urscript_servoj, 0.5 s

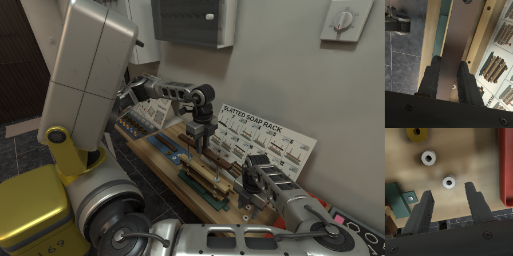R joints 103 50 -115 108 -86 74 -126, 426 -222 836, 0 0 -100, 1 -100 0, 44. L joints 106 13 -88 91 -74 95 -10, 406 -9 993, 0 -1 -100, 100 2 0, 23. Torso joints 330. Base. Camera 22 -416 1425, 55 66 -52, 76 -65 -1
servoj([1.8061, 0.8733, -2.0016, 1.8804, -1.5005, 1.2855, -2.1907]) # right
rq_move(153) # right
servoj([1.8582, 0.2247, -1.5312, 1.5809, -1.2857, 1.6616, -0.1792]) # left
rq_move(202) # left
set_torso([0.330])
set_base([0.000, 0.000, 0.0000])

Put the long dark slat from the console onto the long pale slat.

servoj([1.8172, 0.2316, -1.5599, 1.6129, -1.3253, 1.6200, -0.1659]) # left
rq_move(215) # left
set_base([0.000, 0.000, 0.0001])
